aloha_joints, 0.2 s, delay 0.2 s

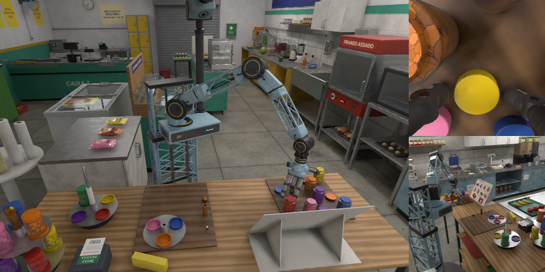R joints -47 55 -17 90 23 38 83, 660 426 34, 0 0 -100, 44 -90 0, 66, tips 0 -46 176, 30 122 159, 0 44 178, -30 124 157. Torso joints 649. Base. Camera 1375 -521 899, -79 42 -45, 47 88 0
[-0.816, 0.966, -0.294, 1.569, 0.401, 0.668, 1.443, 0.43, 0.000, -0.046, 0.176, 0.030, 0.122, 0.159, 0.000, 0.044, 0.178, -0.030, 0.124, 0.157, 0.649, 0.000, 0.000, 0.000]

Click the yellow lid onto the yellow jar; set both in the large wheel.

[-0.815, 0.966, -0.294, 1.567, 0.401, 0.670, 1.442, 0.34, 0.000, -0.039, 0.176, 0.030, 0.125, 0.157, 0.000, 0.035, 0.178, -0.030, 0.124, 0.157, 0.649, 0.000, 0.000, 0.000]
